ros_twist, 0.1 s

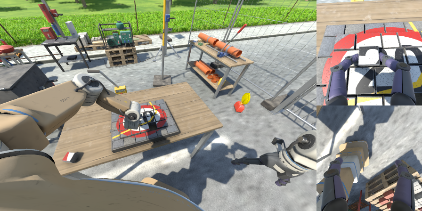R 307 -297 1006, 0 0 -100, -14 -99 0, 126, tips 0 -74 146, 0 74 147. L 460 355 873, 57 43 -70, 60 -80 0, 41, tips 0 28 145, 0 -29 146. Base. Camera 91 27 1485, 64 24 -73, 35 -94 0

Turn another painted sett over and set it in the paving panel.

right_twist: {linear: {x: 0.000, y: 0.000, z: 0.000}, angular: {x: 0.00, y: 0.00, z: 0.00}}
right_gripper: {position: 0.126}
right_thumb: {thumb_x: 0.000, thumb_y: 0.000, thumb_z: 0.000}
right_index: {index_x: 0.000, index_y: 0.000, index_z: 0.000}
left_twist: {linear: {x: 0.002, y: 0.001, z: 0.014}, angular: {x: 0.00, y: 0.00, z: 0.00}}
left_gripper: {position: 0.027}
left_thumb: {thumb_x: 0.000, thumb_y: 0.130, thumb_z: 0.050}
left_index: {index_x: 0.000, index_y: -0.191, index_z: 0.085}
cmd_vel: {linear: {x: 0.000, y: 0.000}, angular: {z: 0.00}}
